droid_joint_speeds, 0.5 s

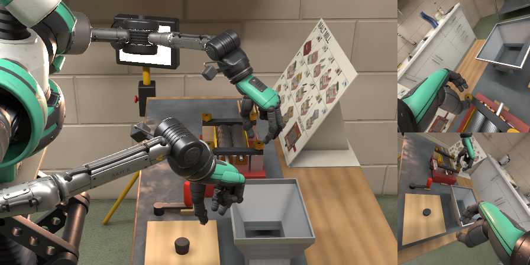R joints -24 93 37 121 105 -56 -18, 441 -268 201, -1 0 -100, 66 75 -1, 26, tips 15 26 124, 23 67 125, 7 68 125, -10 40 66, -21 39 60. L joints 78 39 -65 101 59 -70 28, 569 63 171, 0 -1 -100, -86 51 -1, 24, tips 15 -28 124, 24 -68 125, 6 -67 125, -10 -40 66, -21 -39 59. Torso joints 214. Base. Camera 385 -1152 858, 3 87 -49, 100 -4 0

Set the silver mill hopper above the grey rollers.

[-0.94, 1.01, 0.48, -1.32, 1.25, -0.37, -1.89, 0.72, 0.000, 0.000, 0.000, 0.000, 0.000, 0.000, 0.000, 0.000, 0.000, 0.000, 0.000, 0.000, 0.000, 0.000, 0.000, 0.12, -0.40, 0.05, -0.46, 0.59, -0.01, -1.13, 0.73, -0.001, 0.014, 0.004, 0.001, -0.007, 0.002, 0.000, -0.007, 0.003, -0.001, 0.001, 0.002, -0.001, 0.000, 0.002, -0.002, 0.000, 0.000, 0.000]
